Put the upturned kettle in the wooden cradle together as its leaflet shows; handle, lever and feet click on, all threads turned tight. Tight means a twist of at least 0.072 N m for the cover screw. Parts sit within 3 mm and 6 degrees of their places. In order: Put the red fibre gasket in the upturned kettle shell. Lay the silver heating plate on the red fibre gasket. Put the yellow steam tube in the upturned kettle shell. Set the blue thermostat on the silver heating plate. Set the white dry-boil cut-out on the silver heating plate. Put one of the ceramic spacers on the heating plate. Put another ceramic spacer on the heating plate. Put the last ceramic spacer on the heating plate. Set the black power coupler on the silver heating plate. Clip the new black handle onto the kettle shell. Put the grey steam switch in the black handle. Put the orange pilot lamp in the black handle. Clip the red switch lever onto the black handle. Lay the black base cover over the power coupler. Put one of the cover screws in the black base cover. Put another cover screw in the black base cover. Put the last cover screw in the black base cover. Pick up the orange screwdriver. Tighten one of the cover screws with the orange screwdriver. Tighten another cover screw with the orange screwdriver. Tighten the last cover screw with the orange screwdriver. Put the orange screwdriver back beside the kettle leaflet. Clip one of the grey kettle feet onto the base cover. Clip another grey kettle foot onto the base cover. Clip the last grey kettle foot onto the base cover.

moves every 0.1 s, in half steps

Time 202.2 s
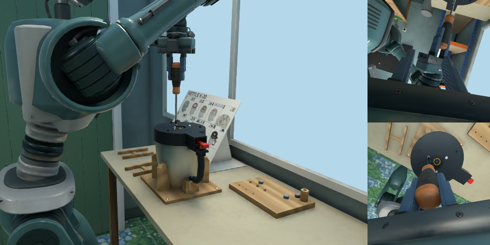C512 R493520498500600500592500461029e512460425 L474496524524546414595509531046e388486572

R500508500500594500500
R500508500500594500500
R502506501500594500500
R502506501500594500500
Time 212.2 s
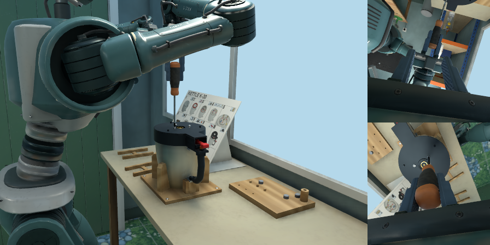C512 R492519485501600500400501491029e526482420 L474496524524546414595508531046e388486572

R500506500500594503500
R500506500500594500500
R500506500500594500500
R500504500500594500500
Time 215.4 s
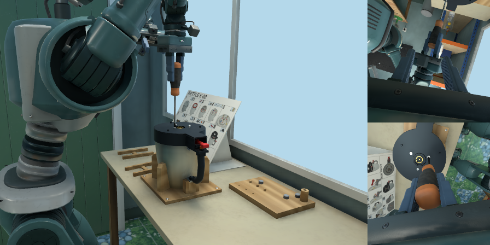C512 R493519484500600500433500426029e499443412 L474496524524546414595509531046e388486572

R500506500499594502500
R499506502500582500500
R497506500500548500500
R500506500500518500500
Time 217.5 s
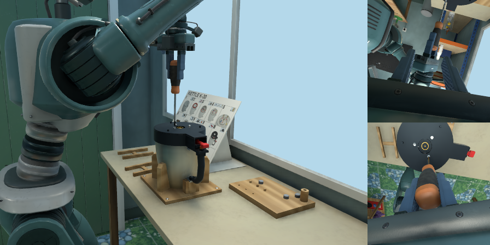C512 R493518484500600500584500445029e516458412 L475496524524546414595509531046e388486572

R499500502500386500500
R500500500500386500500
R500500500500386500500e519530505
R500500500502386501500
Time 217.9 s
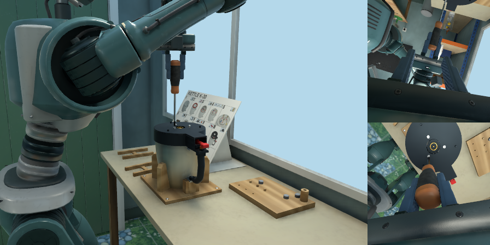C512 R493518484500600500596500527029e520466414 L475496524524546414595509531046e388486572

R500500500502386501500
R500500500500386500500e514530509
R498500499500386500500
R497500500500386500500
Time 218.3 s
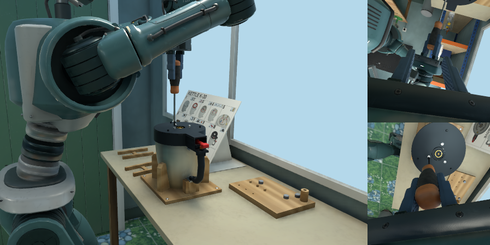C512 R493517484499600500543500590029e524473416 L475496524524546414595509531046e388486572

R499500502500386500500e509528511
R500500500500386500500
R500500500500386500500e503508503
R500500500500386500500e500500500
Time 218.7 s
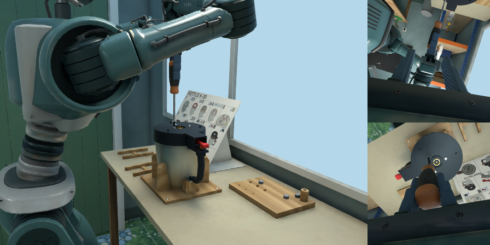C512 R493518485499600500461500592029e525477418 L475496524524546414595509531046e388486572

R500500500500386500500e500500500
R500500500502386501500e500500500
R500500500500386500500
R500500500500386500500e504518508
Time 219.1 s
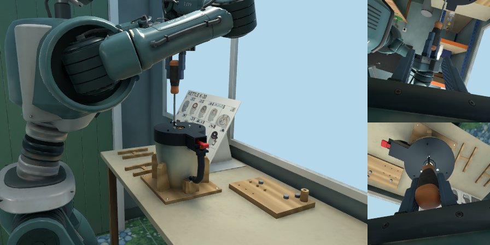C512 R493518485499600500405499531029e525478418 L475496524524546414595509531046e388486572

R499500502500386500500
R500498500500400500500
R500500500500442500500
hold
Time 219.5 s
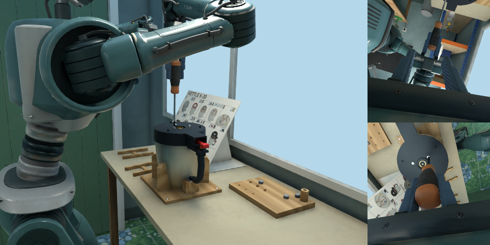C512 R493518485499600499406499466029e526483420 L475496524524546414595509531046e388486572

R500500500500498500500
hold
R500500500
R500504500
R502510501
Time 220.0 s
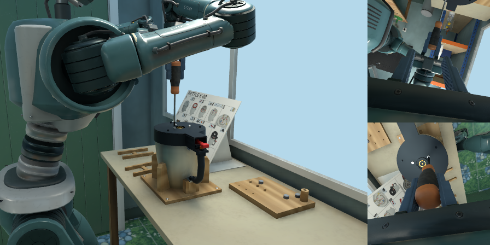C512 R493518485499600499406499465029e526483421 L475496524524546414595509531046e388486572

R502514501
R500514500500510500500
R500512500500546500500
R500510500500578500500
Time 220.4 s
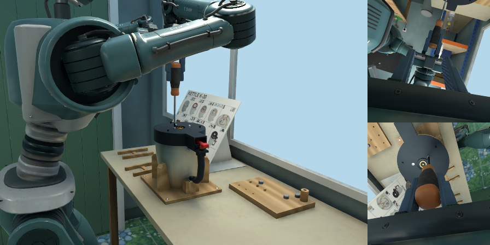C512 R493519485500600500402500478029e526483420 L474496524524546414595508531046e388486572

R500508500499592502500
R500508500499594502500
R500506500500594500500
R500506500500594500500
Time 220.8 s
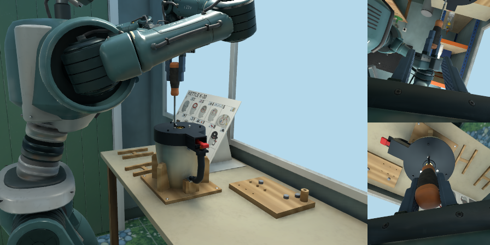C512 R493519485500600500410500544029e526479419 L474496524524546414595509531046e388486572

R500506500500594500500
R500506500500594500500
R500506500500594500500
R500506500500594500500
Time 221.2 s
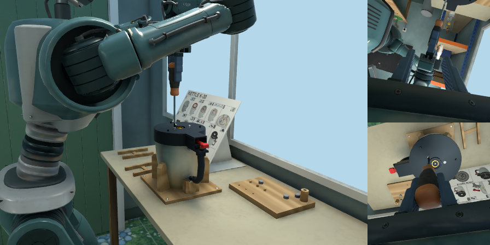C512 R493519485500600500459500591029e524475417 L474496524524546414595509531046e388486572

R500506500500594500500
R500504500500594500500
R500506500500594500500
R502506501500594500500
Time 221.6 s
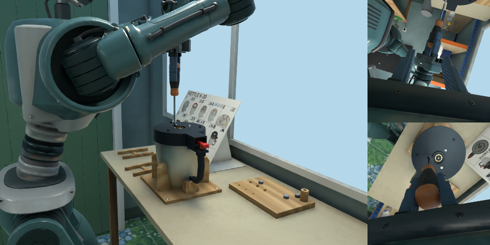C512 R493519485500600500527500596029e523471416 L474496524524546414595509531046e388486572

R502506501500596500500
R500506500500596500500
R500504500500594500500
R500506500500594500500
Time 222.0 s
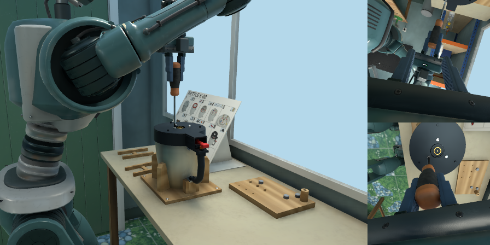C512 R493519485500600500582500557029e520466415 L474496524524546414595509531046e388486572

R502506501500594500500
R500506500500594500500
R500506500500594500500
R500506500500594500500
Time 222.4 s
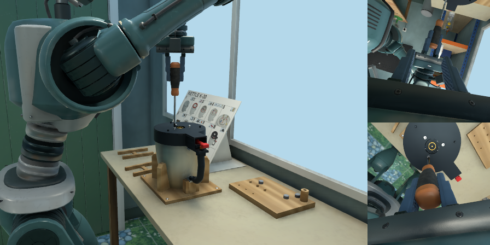C512 R493519485500600500600500491029e518461413 L474496524524546414595509531046e388486572

R500506500500596500500
R500506500500594500500
R500506500500594500500
R502506501499594502500
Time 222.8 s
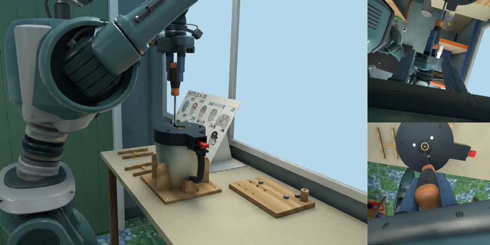C512 R493519484500600500571500430029e514456412 L474496524524546414595509531046e388486572

R502506501497594500500
R500506500498594499500
R500506500498594499500
R500506500500594500500
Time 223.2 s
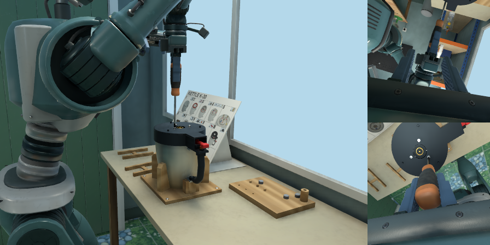C512 R493519484500600500510500400029e508450412 L474496524524546414595509531046e388486572

R500506500500594500500
R500506500498594499500
R500506500498594499500
R500506500500596500500
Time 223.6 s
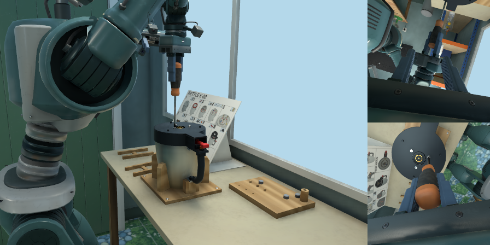C512 R493519484500600500444499417029e501444412 L474496524524546414595509531046e388486572

R500506500500596500500
R500506500499594502500
R500506500499576502500
R500506500500540500500
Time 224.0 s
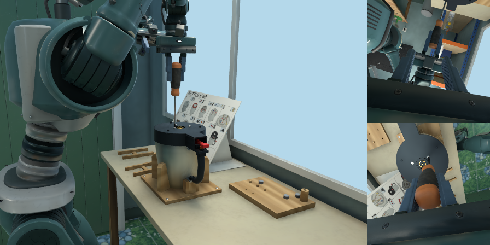C512 R493519484499600500405499468029e494439413 L474496524524546414595509531046e388486572

R500506500500512500500
hold
hold
R500498500
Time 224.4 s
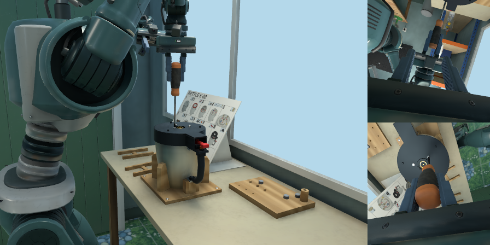C512 R493519484499600500404499472029e493439413 L474496524524546414595509531046e388486572

R498490499498492499500
R497490500498454499500
R500494500500412500500
R502500501502390501500
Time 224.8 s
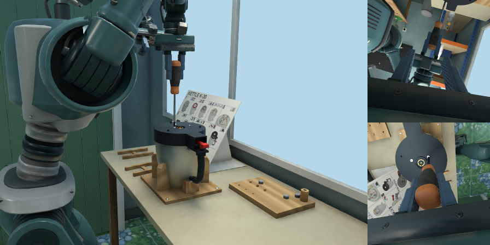C512 R493518484500600499418499442029e497441412 L474496524524546414595509531046e388486572

R502500501502386501500
R500500500500386500500
R498500499500386500500e537530500
R500500500500388500500
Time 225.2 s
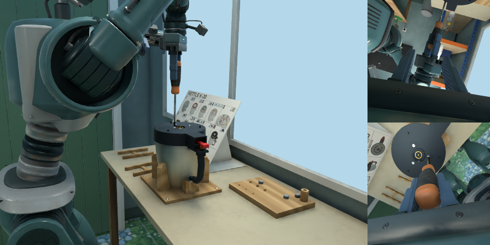C512 R493518484500600499490499401029e507448412 L475496524524546414595509531046e388486572

R500500500500386500500
R500500500500386500500
R500500500502388501500
R500500500502388501500e526532503
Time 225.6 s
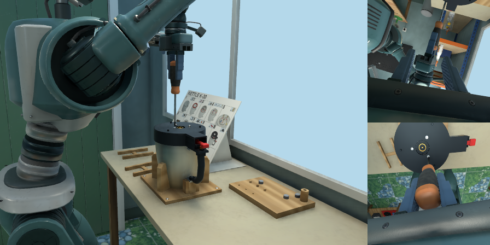C512 R493518484500600499567500426029e514456412 L475496524524546414595509531046e388486572

R500500500500386500500
R499500502500386500500
R499500502500386500500
R500500500500386500500e518530507
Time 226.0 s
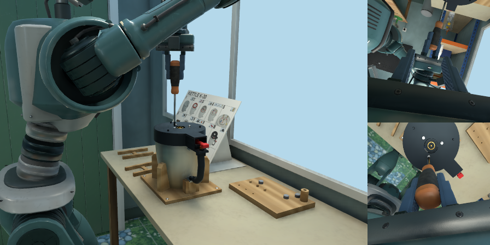C512 R493518485500600499600500502029e519464414 L475496524524546414595509531046e388486572

R500500500502386501500
R500500500502386501500
R500500500500386500500
R500500500500386500500e509526511
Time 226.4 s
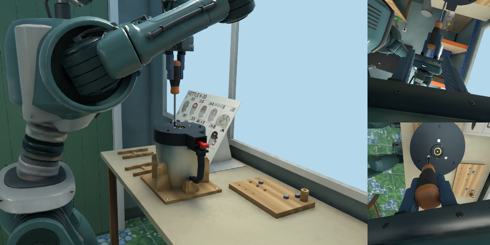C512 R493518485500600500564500576029e523471416 L475496524524546414595509531046e388486572

R499500502500386500500
R499500502500386500500
R500500500500386500500
R500500500500386500500e505516507
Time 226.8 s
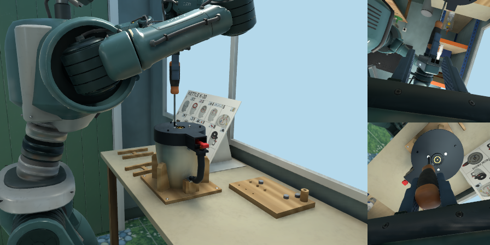C512 R493518485500600500485500599029e525477418 L475496524524546414595509531046e388486572

R498500499500386500500e500498500
R498500499500386500500e499498502
R500500500500386500500e498496499
R500500500500386500500
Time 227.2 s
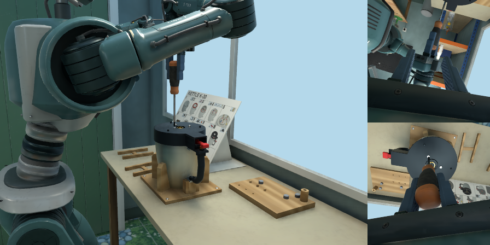C512 R493518485500600500416500554029e525477418 L475496524524546414595509531046e388486572

R500500500500386500500e505518507
R500500500500386500500
R500500500500394500500
R500500500500434500500
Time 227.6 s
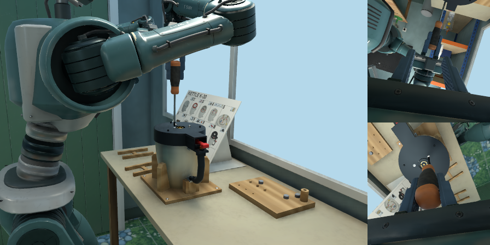C512 R493518485500600500403500475029e526482420 L475496524524546414595509531046e388486572

R500500500500476500500
hold
hold
hold
R500504500
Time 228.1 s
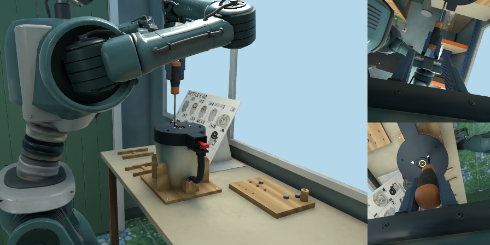C512 R493518485500600500406499465029e526483421 L475496524524546414595509531046e388486572

R500508500
R500512500
R500514500500506500500
R500512500500538500500
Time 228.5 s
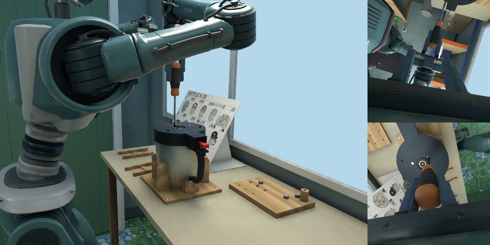C512 R493519485500600500406500466029e527484420 L474496524524546414595508531046e388486572

R502510501500572500500
R502508501499590502500
R503506500499594502500
R501506498500594500500
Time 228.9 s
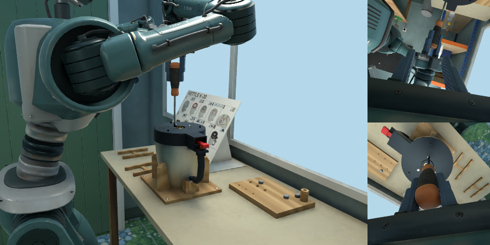C512 R493519485499600499403500525029e526481419 L474496524524546414595509531046e388486572

R498506499500594500500
R500506500498594499500
R500506500498594499500
R500506500500594500500
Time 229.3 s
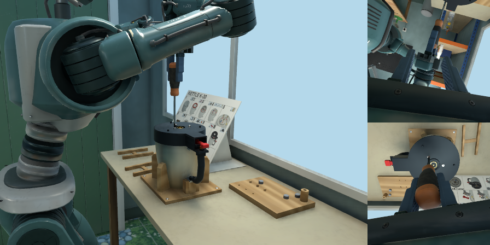C512 R493519485500600500441500581029e525477418 L474496524524546414595509531046e388486572

R501506498500594500500
R501506498500594500500
R500506500500596500500
R500504500500596500500
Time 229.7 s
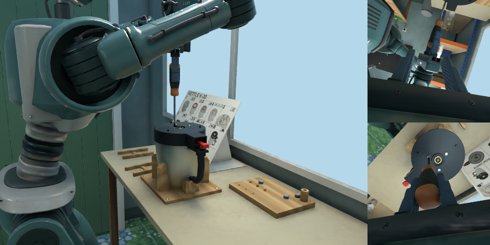C512 R493519485500600500507500600029e524473416 L474496524524546414595509531046e388486572

R500504500500594500500
R500506500500594500500
R500506500500594500500
R500506500500594500500
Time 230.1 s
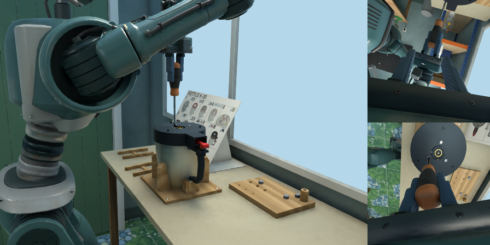C512 R493519484500600500569500572029e522468415 L474496524524546414595508531046e388486572

R502506501499594502500
R502506501499594502500
R500506500500594500500
R498506499498594499500
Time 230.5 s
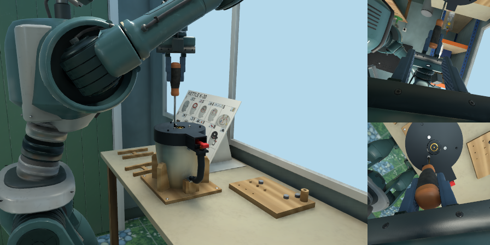C512 R493519485500600500599500512029e519463414 L474496524524546414595509531046e388486572

R500506500498594499500
R500506500500594500500
R501506498500596500500
R501506498500594500500
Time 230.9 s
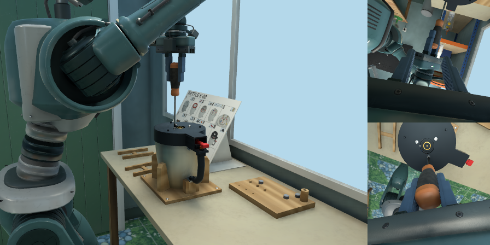C512 R493519484500600500584500446029e515458413 L474496524524546414595509531046e388486572

R500506500498594499500
R500506500498594499500
R500506500498594499500
R500506500497594500500
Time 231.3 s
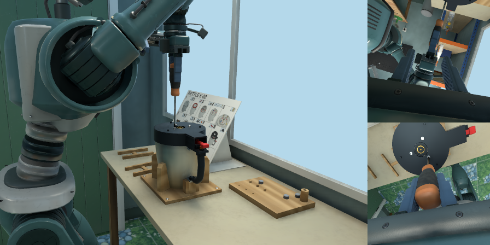C512 R493519484500600500530500405029e510452412 L474496524524546414595509531046e388486572

R501506498499594502500
R501506498500594500500
R500506500498594499500
R500506500497594500500
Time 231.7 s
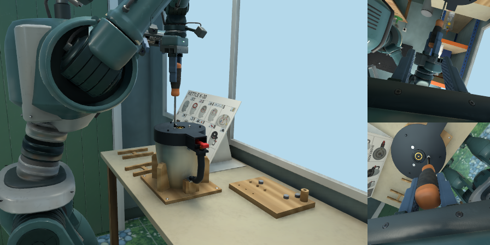C512 R493519484500600500463500407029e504446412 L474496524524546414595509531046e388486572

R500506500497594500500
R500506500498596499500
R498506499498596499500
R500506500500582500500
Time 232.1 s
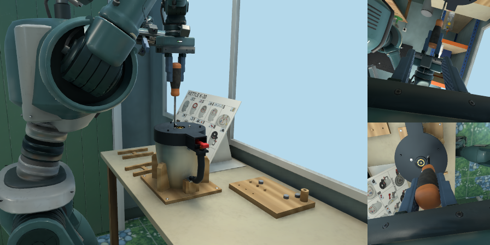C512 R493519484500600500412500453029e496441413 L474496524524546414595509531046e388486572

R500506500500548500500
hold
hold
R501498498
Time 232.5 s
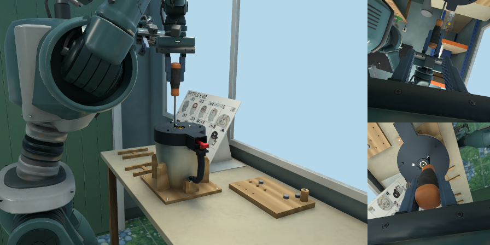C512 R493519484500600500404500472029e493439413 L474496524524546414595509531046e388486572

R501490498499494502500
R501490498499454502500
R500494500500410500500
R500500500500390500500
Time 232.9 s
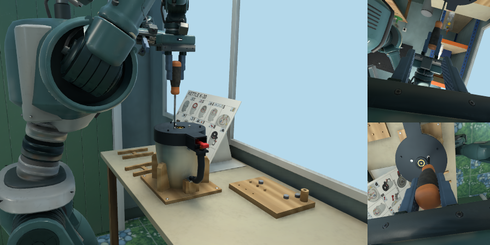C512 R493518484499600499419499442029e498442412 L474496524524546414595509531046e388486572

R500500500500386500500
R500500500502386501500
R500500500502388501500
R500500500500388500500e533530501
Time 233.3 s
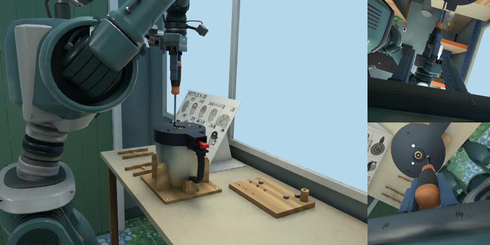C512 R493518484499600499489499401029e508449412 L475496524524546414595509531046e388486572

R500500500500386500500
R500500500500386500500
R500500500502386501500
R500500500502386501500e525534505
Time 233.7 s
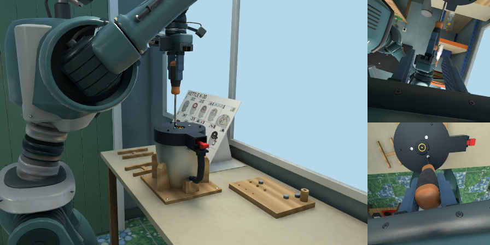C512 R493518484500600499568500426029e515457412 L475496524524546414595509531046e388486572

R500500500500386500500
R499500502500386500500
R499500502502386501500
R500500500502386501500e518530507
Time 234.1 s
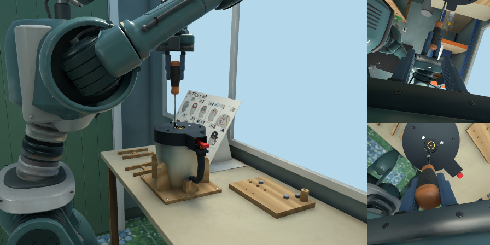C512 R493518485500600499600500502029e520465414 L475496524524546414595509531046e388486572

R500500500500386500500
R500500500500386500500
R500500500500386500500
R500500500500386500500e511528509
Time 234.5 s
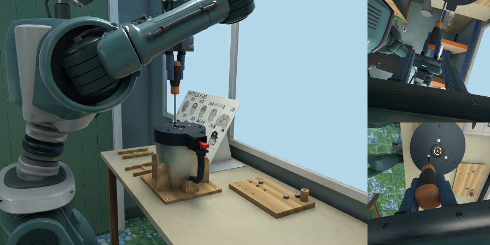C512 R493518484500600500564500576029e523472416 L475496524524546414595509531046e388486572

R497500500500386500500
R499500502500386500500
R500500500499386502500e508524509
R500500500499386502500e503506503
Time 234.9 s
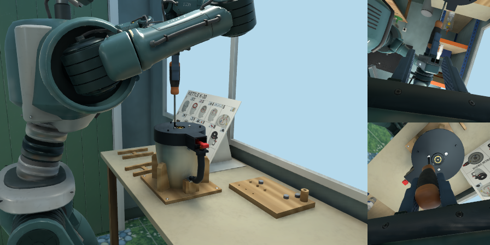C512 R493518485500600500485500599029e525477418 L475496524524546414595509531046e388486572

R500500500500386500500e500500500
R498500499500386500500e500500500
R500500500500386500500e500500500
R500500500500386500500
